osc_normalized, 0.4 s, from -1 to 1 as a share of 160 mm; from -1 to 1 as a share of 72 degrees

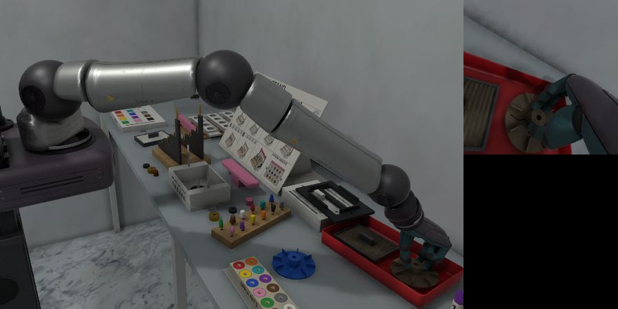R 668 -426 37, 0 0 -100, 96 -26 0, 18, tips 16 30 124, 24 62 125, 7 64 125, -10 43 56, -22 42 51. Base. Camera -23 -860 599, 45 80 -40, 87 -49 1

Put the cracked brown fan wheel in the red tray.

[-0.003, 0.002, -0.021, 0.000, 0.000, 0.000, 0.93, -0.002, -0.046, 0.028, 0.003, 0.017, 0.008, 0.002, 0.022, 0.010, -0.005, 0.001, -0.006, 0.000, 0.000, 0.000, 0.000, 0.000, 0.000]
